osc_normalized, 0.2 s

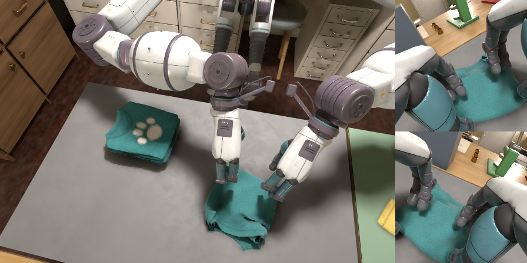R 800 30 80, 10 19 -98, 99 -5 10, 41, tips 21 27 153, 30 89 154, 6 88 154. L 809 134 78, 5 -21 -98, -97 21 -10, 41, tips 21 -26 153, 30 -87 155, 6 -88 154. Base. Camera 1061 -13 694, -49 -10 -87, -19 98 0

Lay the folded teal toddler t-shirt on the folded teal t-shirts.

[-0.015, 0.006, -0.034, -0.016, -0.010, -0.061, 0.37, 0.000, -0.006, 0.000, 0.000, -0.021, 0.000, 0.000, -0.011, 0.000, 0.005, 0.014, -0.031, 0.013, -0.025, -0.067, 0.38, 0.003, 0.006, 0.000, 0.000, 0.011, 0.000, 0.000, 0.011, 0.000, 0.000, 0.000, 0.000]
